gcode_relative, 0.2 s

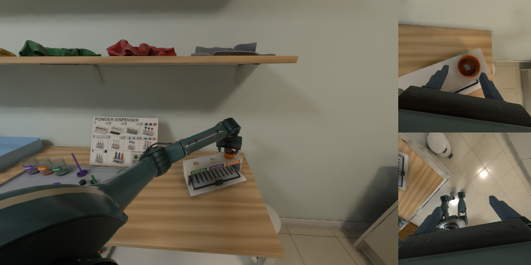R 404 -255 497, 0 0 -100, 0 -100 0, 110. L 664 251 155, 47 16 -87, 33 -94 0, 72. Base. Head 34 27. Camera 105 51 552, 74 50 -45, 56 -83 0

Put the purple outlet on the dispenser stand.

T2 G91 G1 X-23.6 Y23.8 Z11.6 A-0.3 B0.1 C4.7 S72.2
